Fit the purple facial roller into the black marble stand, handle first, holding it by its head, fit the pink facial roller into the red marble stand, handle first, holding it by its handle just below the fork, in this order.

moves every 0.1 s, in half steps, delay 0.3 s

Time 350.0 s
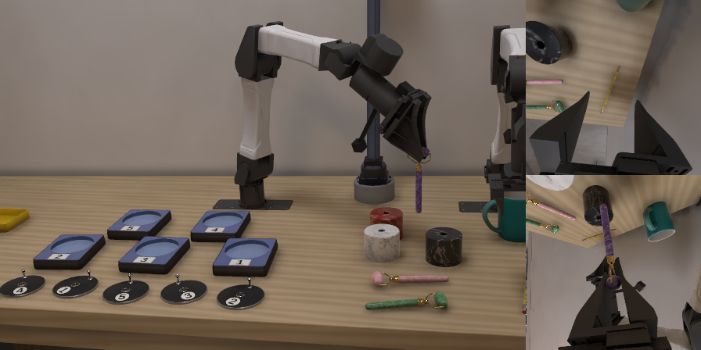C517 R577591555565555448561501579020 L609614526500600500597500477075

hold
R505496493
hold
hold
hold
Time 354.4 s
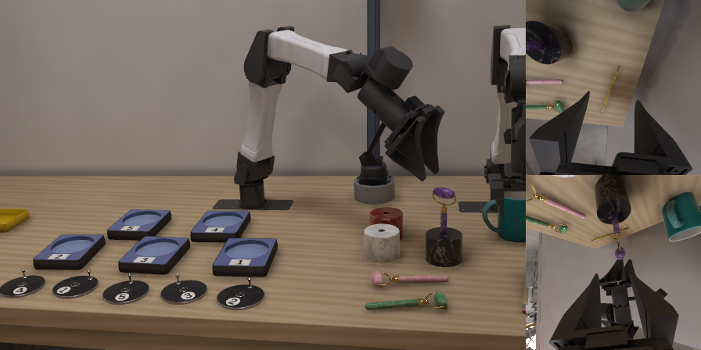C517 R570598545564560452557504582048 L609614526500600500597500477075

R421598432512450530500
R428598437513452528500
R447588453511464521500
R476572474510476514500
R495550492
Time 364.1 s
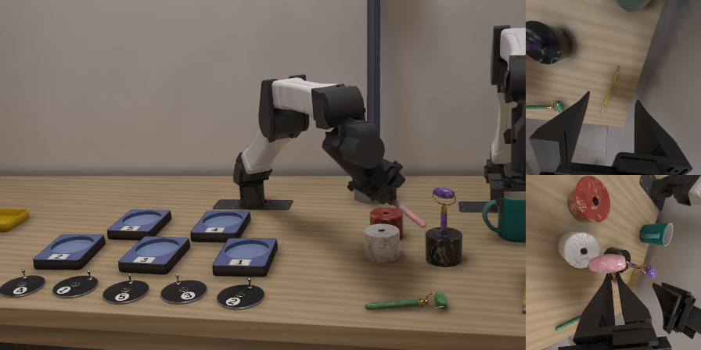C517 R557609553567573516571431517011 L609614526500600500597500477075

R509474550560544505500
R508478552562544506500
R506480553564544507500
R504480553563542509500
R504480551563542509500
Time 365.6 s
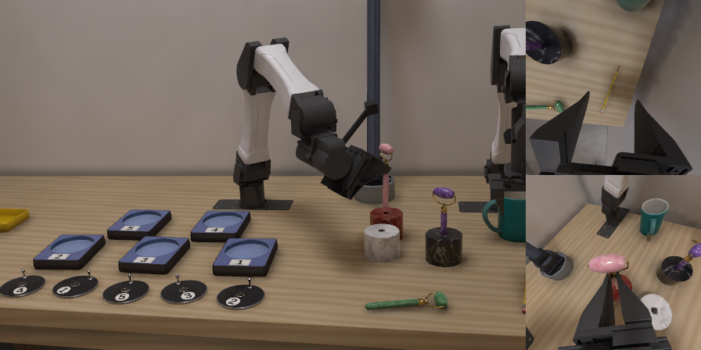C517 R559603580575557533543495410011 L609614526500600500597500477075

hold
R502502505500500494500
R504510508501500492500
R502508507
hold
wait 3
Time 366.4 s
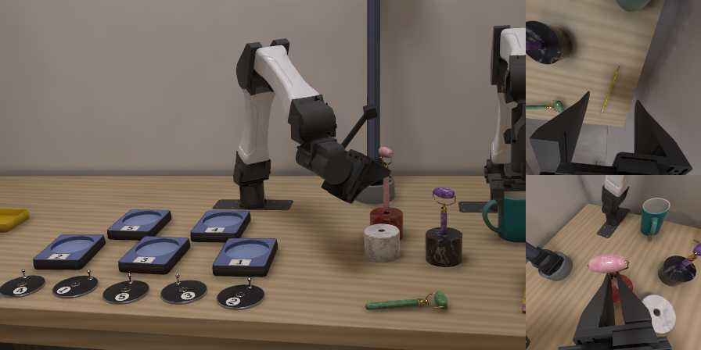C517 R559605581576555533543494410011 L609614526500600500597500477075

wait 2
R503498503500500494500
R503502503
R501514503
R502524501
R504536501
R504544500
R502540501
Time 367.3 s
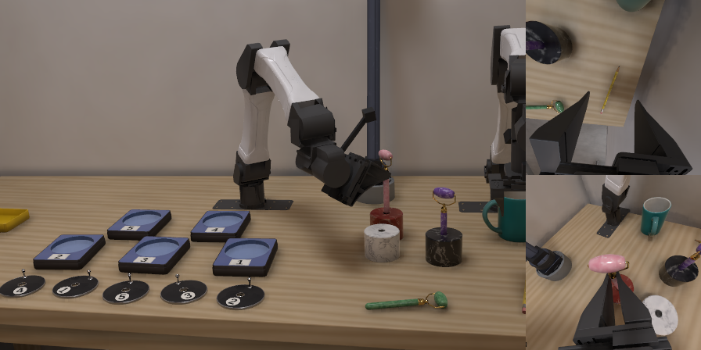C517 R559608581577555533543493410011 L609614526500600500597500477075

R502534501
R502518501
hold
hold
hold
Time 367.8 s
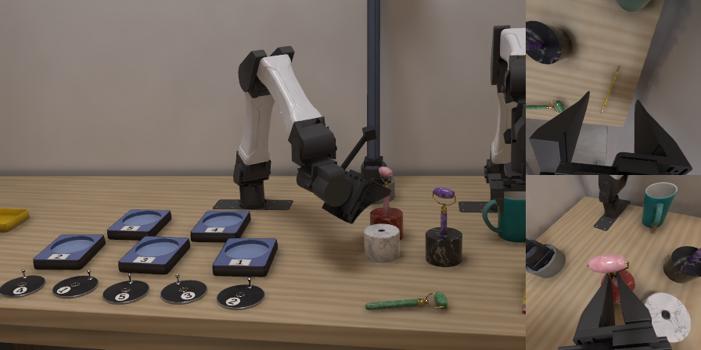C517 R559617581577555533543493410011 L609614526500600500597500477075

hold
R502500501501500496500
hold
hold
R502500501501500498529
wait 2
R503498499
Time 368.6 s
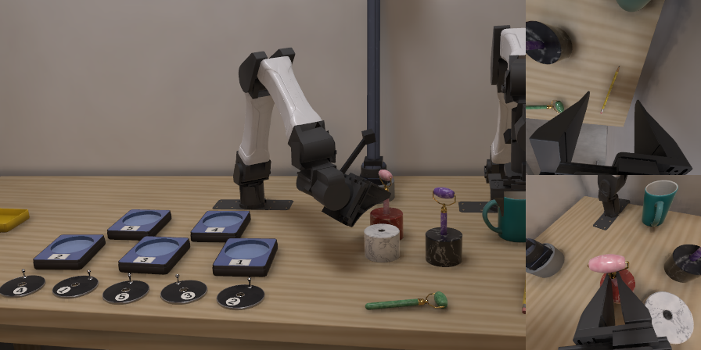C517 R559618581578554533543493410011 L609614526500600500597500477075

R501496498
R489488494
R477480487
R457464478
R441450469
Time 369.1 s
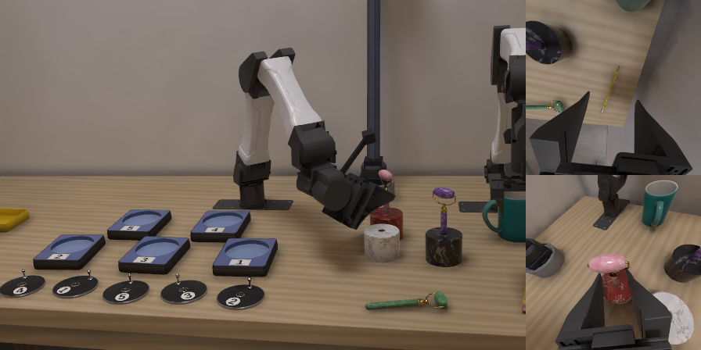C517 R559618581578554533543493410040 L609614526500600500597500477075

R433444468
R432446470
R441456474
R456468479
R476484489
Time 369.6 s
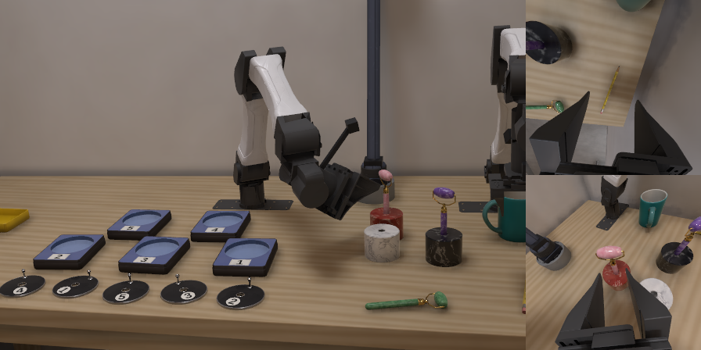C517 R546607574578553533543493410040 L609614526500600500597500477075

hold
R496500499
hold
hold
hold
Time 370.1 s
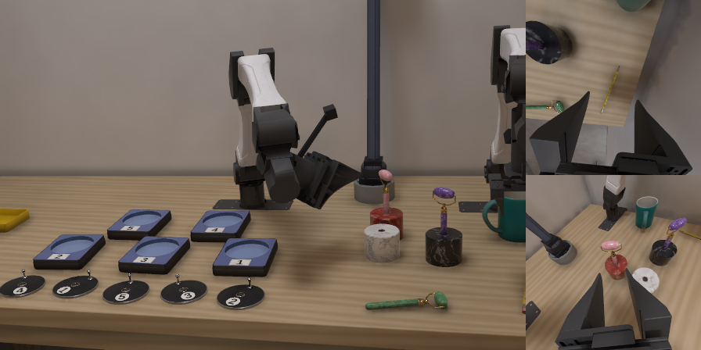C517 R540602572578553533542493410040 L609614526500600500597500477075

hold
hold
hold
hold
hold
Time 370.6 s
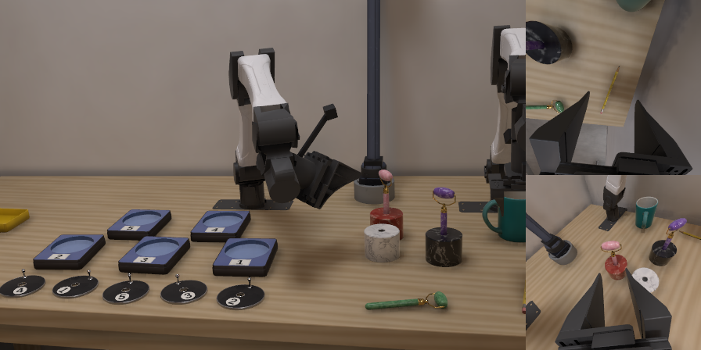C517 R540602572578553533542493410040 L609614526500600500597500477075

hold
hold
hold
hold
hold
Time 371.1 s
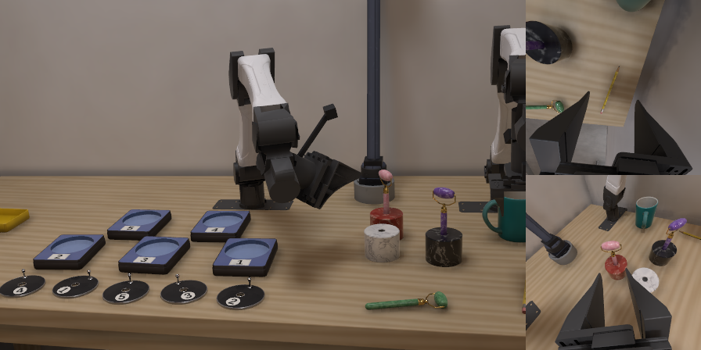C517 R540602572578553533542493410040 L609614526500600500597500477075

done
